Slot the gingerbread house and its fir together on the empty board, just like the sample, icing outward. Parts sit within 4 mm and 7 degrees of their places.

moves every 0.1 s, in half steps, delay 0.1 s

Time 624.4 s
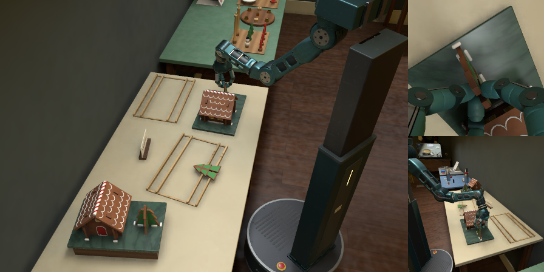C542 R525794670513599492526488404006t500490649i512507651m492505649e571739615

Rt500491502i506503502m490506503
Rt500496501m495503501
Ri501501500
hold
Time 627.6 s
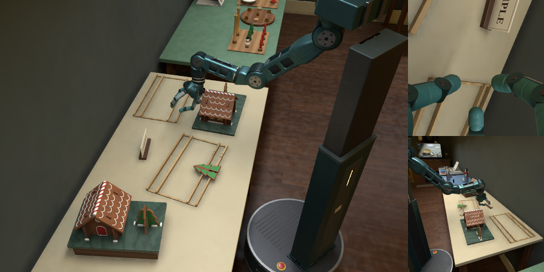C542 R468784611434574492429440537040t500472652i525514652m475514652e555734601

R521536420457566475500
R528532422458564472500
R533528423457562468500
R537526425457560465500
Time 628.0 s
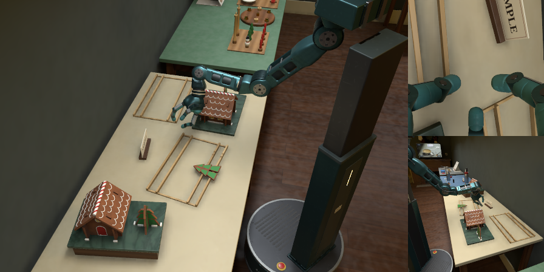C542 R473792594447585497450471582040t500472652i525514652m475514652e558738594

R537520427457560462500
R538516429458558459500
R540512431458556457500
R541508432458556457500
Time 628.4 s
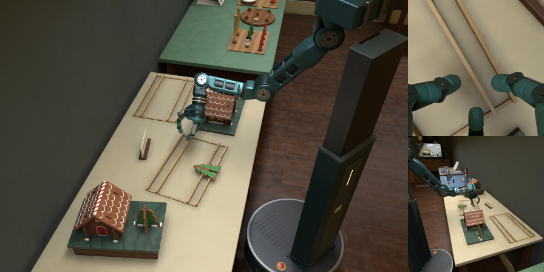C542 R482796577470595488489509599040t500472652i525514652m475514652e562741590

R536504436458556457500
R533504438457554455500
R531506442458554454500
R529510446458554454500
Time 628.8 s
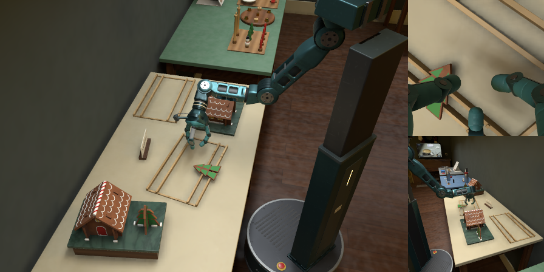C542 R490797563493594466536535587040t500472652i525514652m475514652e565744587

R526514452461552457500
R520516461467548462500
R516516469474540467500
R512514480481530476500
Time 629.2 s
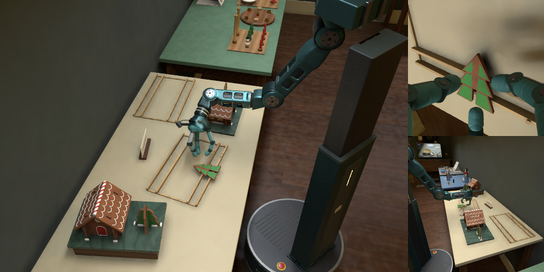C542 R495800553503582443574536556040t500472652i525514652m475514652e570747586

R506510488488520484500
R503506495494510492500
hold
hold
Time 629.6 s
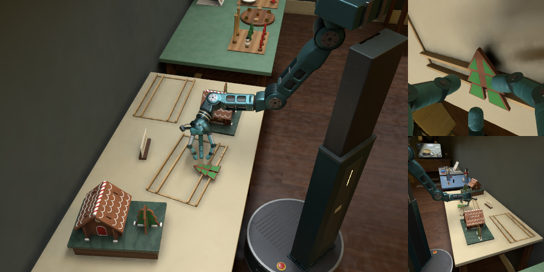C542 R497801550504577436584532543040t500472652i525514652m475514652e573749585

R500500500500500500500
R500502500
R500510497
R499520493
R500530490
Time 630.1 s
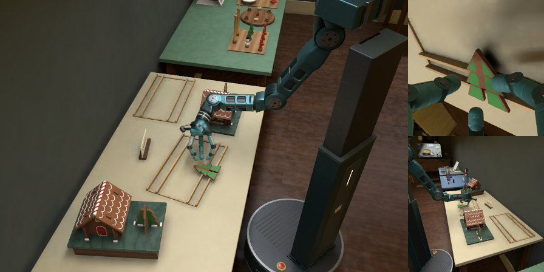C542 R497803550504576436584532543040t500472652i525514652m475514652e573749585

R499534488
R500530490
R499522493
R501516494
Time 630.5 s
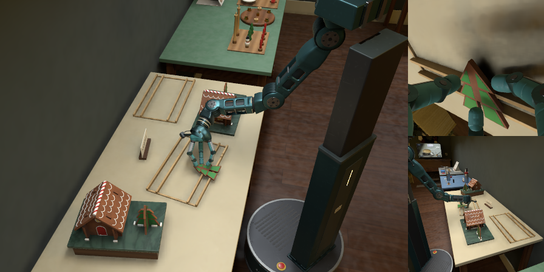C542 R497809547504576436584532543040t500472652i525514652m475514652e571748585

R501510492
R501506492
R500504490
R501504489i500500501
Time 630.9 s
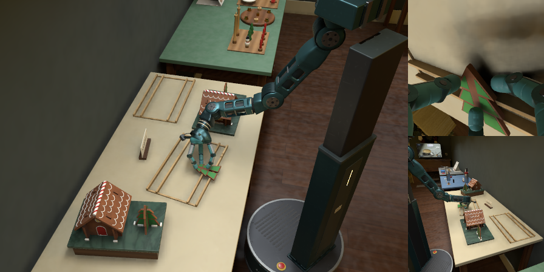C542 R497811546504577436584532543040t500472652i524514652m475514652e570747584

R503502490
R503498495495500504500
R503494500493500508500t500503500i499499500m502499500
R502492503491500512500t500508500i494496500m507496500
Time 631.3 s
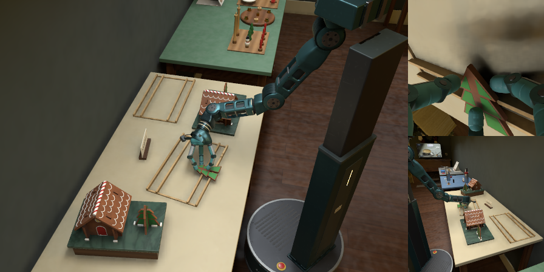C542 R497811544502576434584534543039t500472652i524514653m475514652e570747583

R502492503491500512500t500512500i489494500m510494500
R504492502491500512500t500512500i490494500m510494500
R504492502491498512500t500501499i499499499m501499499
R504494502490498510500t500502497i496497496m503498497
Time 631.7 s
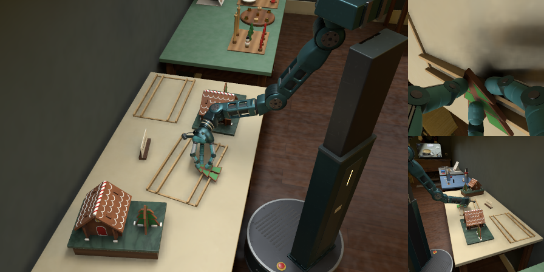C542 R497809545497572431581543540023t500481654i518510654m483510653e573749584

R504494502490498510500t500504497i493496495m505497496
R501494502493498511500t500504498i494497497
R501494502493498511500t500506498i494496498
R504496502493498508500m503498499
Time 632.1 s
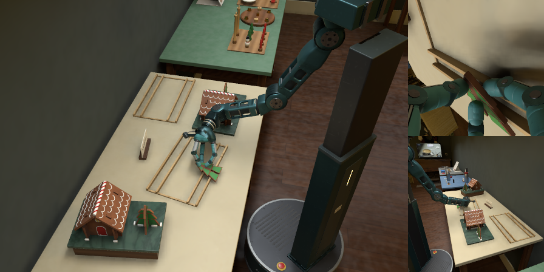C542 R498808545492566426576553539019t500482652i516509651m486508650e574749585

R503496500497498505500
R500498500i494496497
R500500500m502498499
hold
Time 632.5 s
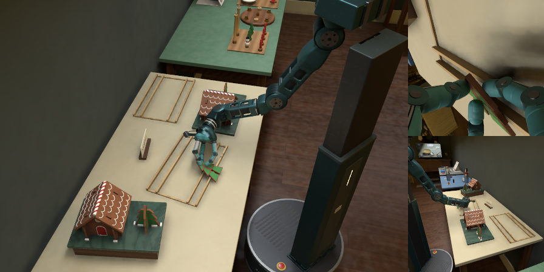C542 R498807545490564424573556538016t500483651i515508651m487508650e574749586

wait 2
R500500500498500501500
hold
R500500500500500500500
Rt500505498i495495497m502498500
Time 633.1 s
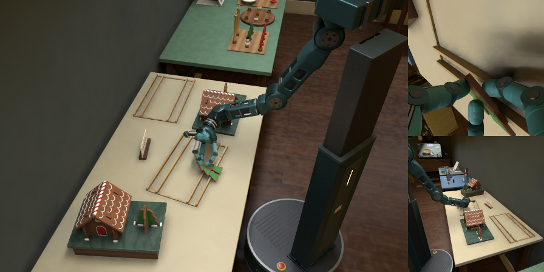C542 R498807545490564423573557538016t500483651i515508651m487508650e574749586

Ri495495497m502498500
Rt500506497i493494496m503497499
R502494499501498504500t500507497i490494495m507496496
R505486496503496508500
R505474491510494503500m507496496
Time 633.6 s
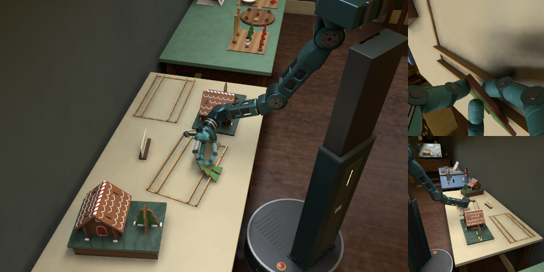C542 R498806545490564423573557538015t500484651i514508651m488507650e575749586

R502466486515496496500i490494495
R496466485516500485500
R492470483515504473500
R488468484513508472500
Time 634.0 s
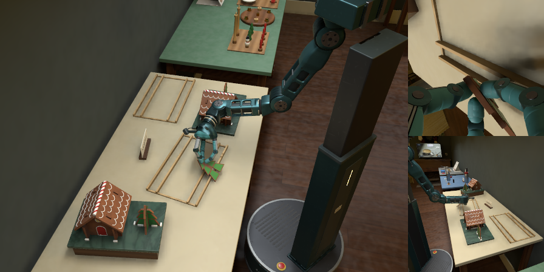C542 R499800542494571430573551545008t500487650i512507650m491505648e578751583

R489466486513510474500
R494462489512508483500
R498460491508504491500
R501466494505502496500
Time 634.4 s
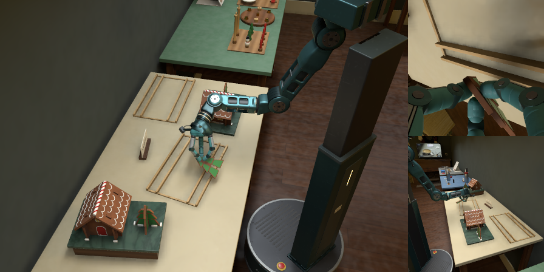C542 R497793540503578437584532544008t500487650i512507650m491505648e576750581

R500474500
hold
R500496500
hold
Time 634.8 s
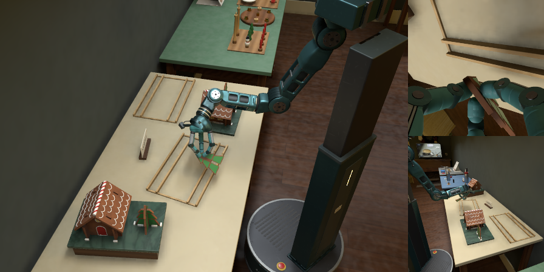C542 R497788539504579439584530544008t500487650i512507650m491505648e576750581

hold
hold
hold
R496496514502500503500
R492492532502502506500
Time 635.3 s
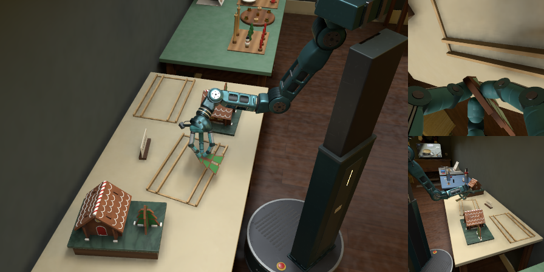C542 R497788539504579439584530544008t500487650i512507650m491505648e576750580

R488486553503504510500
R487484571506506513500
R485480591510508520500
R483480605513510523500
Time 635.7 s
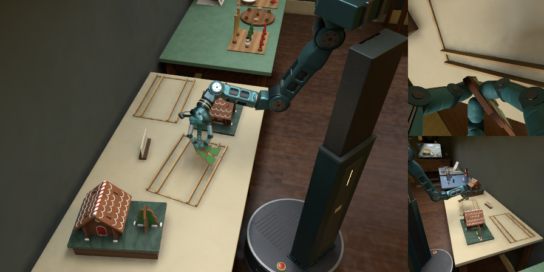C542 R494785552495581442583536543008t500487650i512507650m491505648e577750584

R481478612514510524500
R481474612514512527500
R480468610514512527500
R481466609515514526500
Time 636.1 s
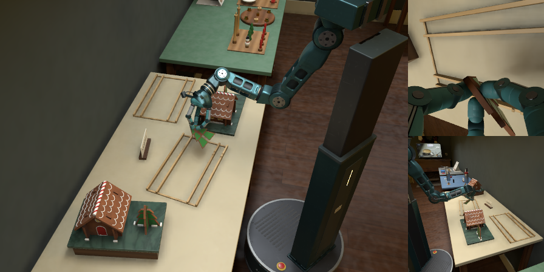C542 R490780573477583450579546540008t500487650i512507650m491505648e579751589

R480460607515514526500
R482456603514514524500
R484448602513514523500
R488446604513514520500
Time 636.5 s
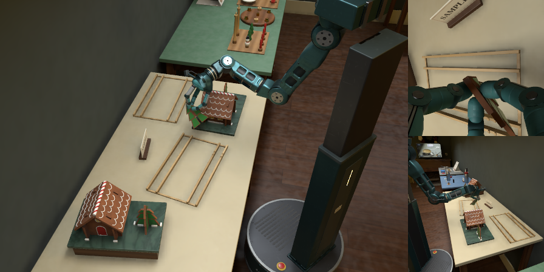C542 R485771600454581464572558538008t500487650i512507650m491505648e580750596

R494444602513514520500
R504444602512514519500
R515448600511514517500
R525454600512516516500
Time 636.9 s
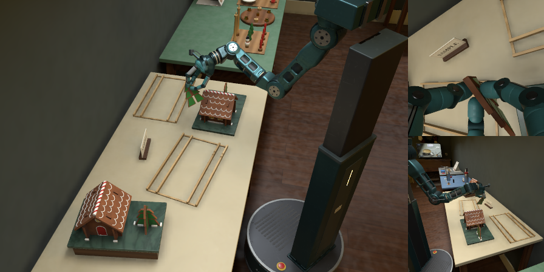C542 R484758622439576476567565536008t500487650i512507650m491505648e580748603

R540464599512516516500
R553474596513514513500
R568486589513514513500
R577498582514516514500
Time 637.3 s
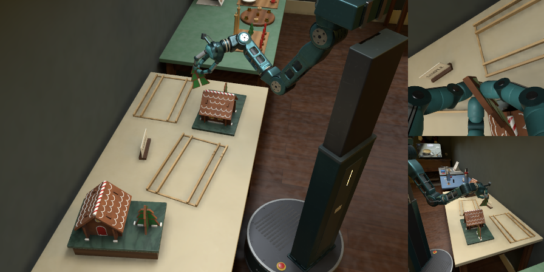C542 R493751644429570490564569535008t500487650i512507650m491505648e584748609

R585512573515518516500
R591522563515518516500
R592534555516522518500
R587546546519526518500
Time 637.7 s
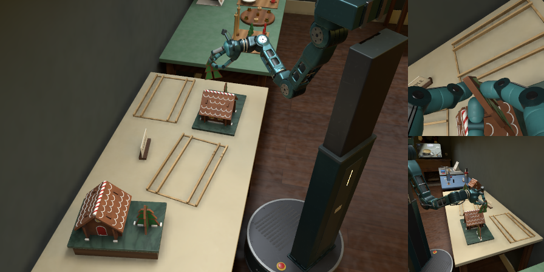C542 R511754659421561508559573535008t500487650i512507650m491505648e595752607

R574552536518526516500
R559550527514526514500
R539540517509520511500
R521532511506514508500
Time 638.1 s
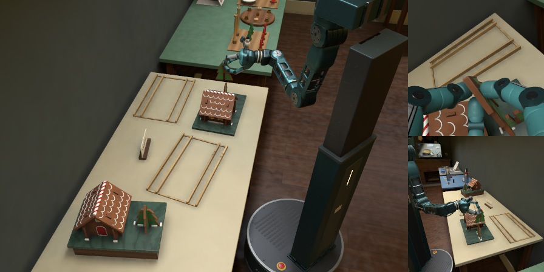C542 R526764667418549529557576532008t500487650i512507650m491505648e605756596

R511518507505508503500
hold
hold
R497498500499500498500
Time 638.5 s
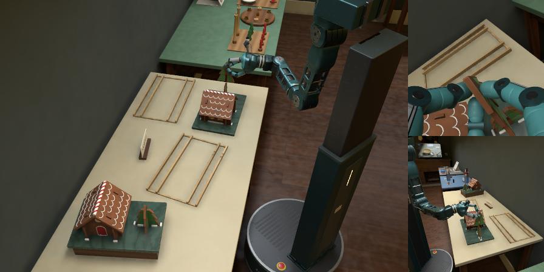C542 R528767669418546534556577531008t500487650i512507650m491505648e607757592

hold
hold
hold
hold
R502508499500500503500
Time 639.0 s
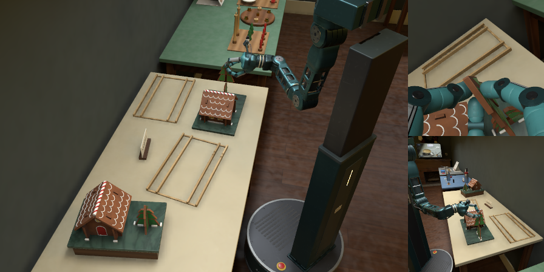C542 R528767669418547534557576531008t500487650i512507650m491505648e607757592

R502516499501500504500
R502522499
R499522498
R500526500
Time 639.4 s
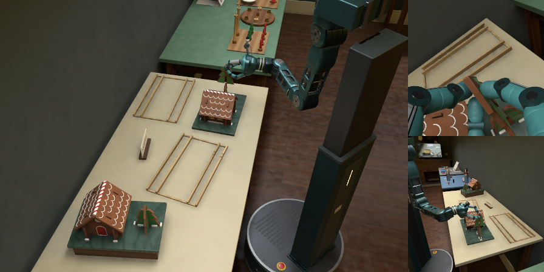C542 R528770668418545534555577531008t500487650i512507650m491505648e607757592

R500526500
R500526500
R500526500
R500524500
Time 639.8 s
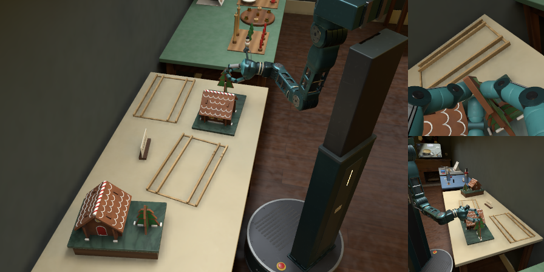C542 R528776668418545534555577531008t500487650i512507650m491505648e607757592

R500518500
R500510500
hold
hold
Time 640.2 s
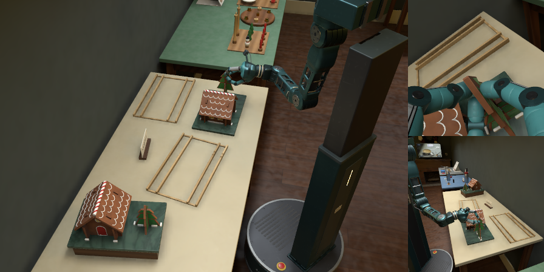C542 R528779668418545534555577531008t500487650i512507650m491505648e607757592

hold
R500502500
hold
R500504500
R500504500
R500504500
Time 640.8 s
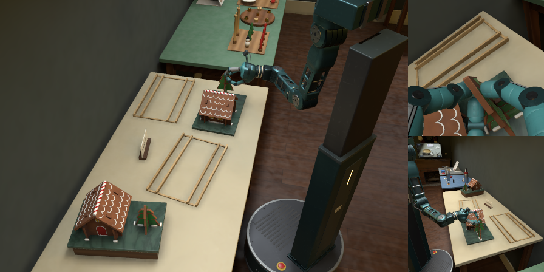C542 R528780668418545534555577531008t500487650i512507650m491505648e607757593

R502504499
R502506499
R500506500
R500506500
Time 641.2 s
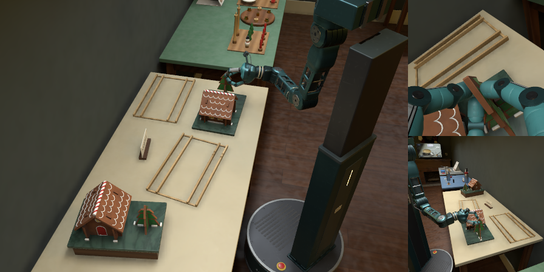C542 R528781668418545534555577531008t500487650i512507650m491505648e607757593

R500504500
R500504500
R500506500
R500506500
